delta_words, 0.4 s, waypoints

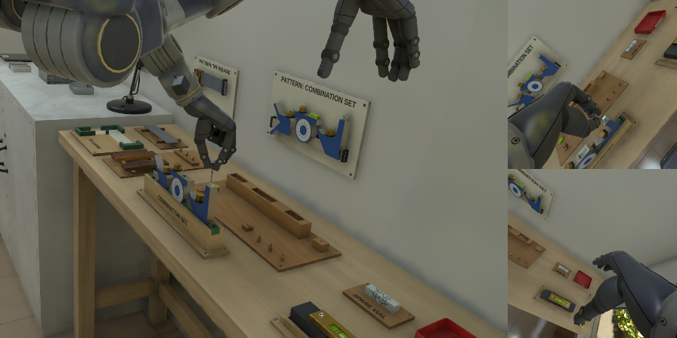R 151 92 679, 0 100 0, 83 0 56, 96, tips 15 -12 123, 21 106 124, 4 106 125, -13 107 122, -28 104 102. L -40 349 962, 1 100 -1, -97 1 -25, 2, tips 15 -36 124, 24 -51 125, 7 -54 125, -10 -43 56, -22 -42 51. Base. Camera 534, 4 34 94, 99 -12 0

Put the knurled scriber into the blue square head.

R right 0 tipaway 0 L right 2 down 11 tipnear 1 tipright 1 close 2t502491497i498506498m500503498r500500500l500500501 B500500500
